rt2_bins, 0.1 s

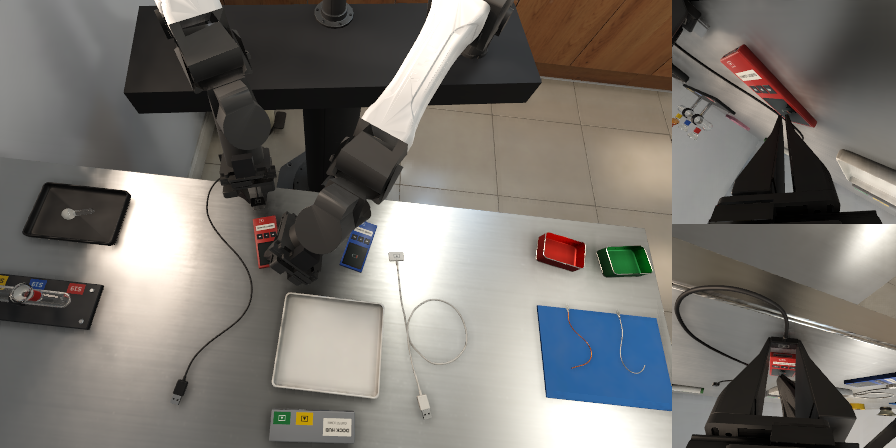R 403 -168 14, 55 7 -84, -13 99 -1, 25. L 513 -143 20, 30 -71 -64, 45 69 -56, 3. Camera 685 -70 588, -36 6 -93, 7 100 4

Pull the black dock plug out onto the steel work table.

0 127 127 128 127 129 128 205 128 128 128 128 128 128 241
